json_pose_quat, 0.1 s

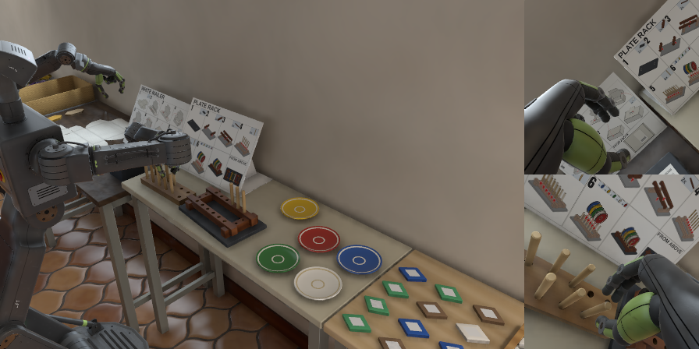R 474 -47 117, 0 0 -100, 100 -7 0, 26, tips 15 27 125, 24 68 125, 6 67 125, -10 40 66, -21 39 60. L 480 291 346, 17 -5 -98, -95 25 -18, 44, tips 15 -17 124, 24 -76 126, 6 -76 125, -10 -40 66, -22 -39 59. Base. Camera -357 -1463 998, 59 64 -49, 72 -69 -3
{"right": {"position": [0.474, -0.047, 0.117], "rotation": [0.001, -0.731, -0.683, 0.001], "gripper": 0.026, "thumb": [0.015, 0.027, 0.125], "index": [0.024, 0.068, 0.125], "middle": [0.006, 0.067, 0.125], "ring": [-0.010, 0.040, 0.066], "little": [-0.021, 0.039, 0.060]}, "left": {"position": [0.480, 0.291, 0.346], "rotation": [0.052, -0.609, 0.788, -0.073], "gripper": 0.044, "thumb": [0.015, -0.017, 0.124], "index": [0.024, -0.076, 0.126], "middle": [0.006, -0.076, 0.125], "ring": [-0.010, -0.040, 0.066], "little": [-0.022, -0.039, 0.059]}, "base": [0.000, 0.000, 0.000]}

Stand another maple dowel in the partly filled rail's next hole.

{"right": {"position": [0.474, -0.047, 0.105], "rotation": [0.004, -0.731, -0.682, -0.001], "gripper": 0.018, "thumb": [0.015, 0.032, 0.125], "index": [0.024, 0.065, 0.125], "middle": [0.006, 0.062, 0.125]}, "left": {"rotation": [0.053, -0.609, 0.788, -0.073], "thumb": [0.015, -0.018, 0.124], "index": [0.024, -0.076, 0.125], "little": [-0.021, -0.039, 0.060]}}
